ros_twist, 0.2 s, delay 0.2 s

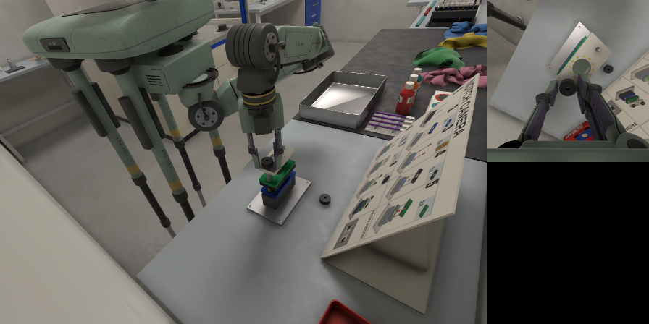R 509 -151 168, 0 0 -100, 87 49 0, 34. Base. Camera 722 -529 532, -46 62 -64, 86 48 -16

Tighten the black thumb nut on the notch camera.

twist: {linear: {x: 0.000, y: 0.000, z: 0.003}, angular: {x: 0.01, y: 0.00, z: 2.20}}
gripper: {position: 0.034}
cmd_vel: {linear: {x: 0.000, y: 0.000}, angular: {z: 0.00}}
